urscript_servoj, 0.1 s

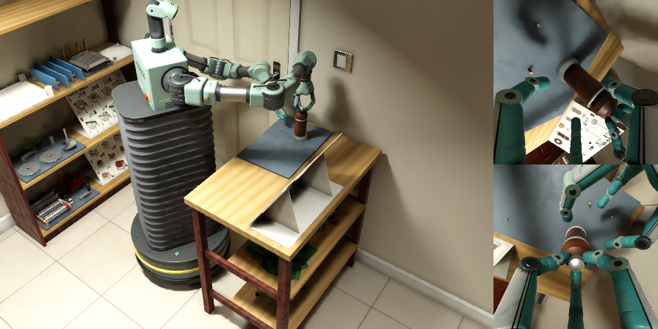R joints 89 38 -83 79 -132 118 154, 580 -263 998, -1 0 -100, 90 45 0, 24, tips 0 -19 146, 17 11 147, -17 10 146. L joints 57 1 -60 85 -151 76 39, 551 -198 938, 29 -66 -70, 93 2 36, 90, tips 0 53 147, 46 -26 147, -46 -26 147. Torso joints 387. Base. Camera -384 -1853 2183, 31 71 -63, 91 -41 -2
servoj([1.5541, 0.6650, -1.4537, 1.3716, -2.2961, 2.0589, 2.6910]) # right
rq_move(213) # right
set_thumb([0.000, -0.019, 0.146]) # right
set_index([0.017, 0.011, 0.147]) # right
set_middle([-0.017, 0.010, 0.146]) # right
servoj([0.9931, 0.0129, -1.0527, 1.4758, -2.6380, 1.3346, 0.6849]) # left
rq_move(94) # left
set_thumb([0.000, 0.053, 0.147]) # left
set_index([0.046, -0.026, 0.147]) # left
set_middle([-0.046, -0.026, 0.147]) # left
set_torso([0.387])
set_base([0.000, 0.000, 0.0000])

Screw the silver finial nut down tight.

servoj([1.5960, 0.6687, -1.5263, 1.3829, -2.2281, 1.9970, 2.2376]) # right
rq_move(207) # right
set_thumb([0.000, -0.021, 0.146]) # right
set_index([0.018, 0.011, 0.147]) # right
set_middle([-0.018, 0.012, 0.146]) # right
servoj([1.0166, -0.0615, -1.0868, 1.3270, -2.6008, 1.2405, 0.6824]) # left
set_thumb([0.000, 0.053, 0.146]) # left
set_index([0.046, -0.027, 0.147]) # left
